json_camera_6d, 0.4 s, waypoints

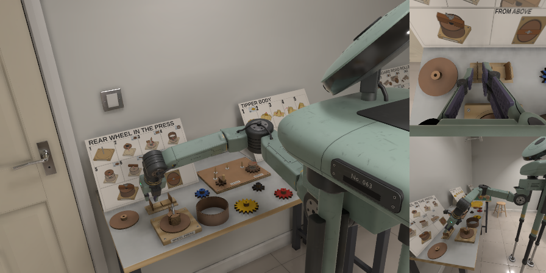R -207 229 1256, -18 57 80, 90 -24 38, 18. Base. Camera 743, -8 -92 -38
{"arm": {"position": [-0.207, 0.229, 1.256], "rotation": [-0.405, -0.786, 0.467, 0.895, -0.238, 0.377], "gripper": 0.018}, "base": [0.000, 0.000, 0.000]}

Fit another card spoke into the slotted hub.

{"arm": {"position": [-0.206, 0.254, 1.269], "rotation": [-0.403, -0.791, 0.460, 0.895, -0.235, 0.379], "gripper": 0.000}, "base": [0.000, 0.000, 0.000]}
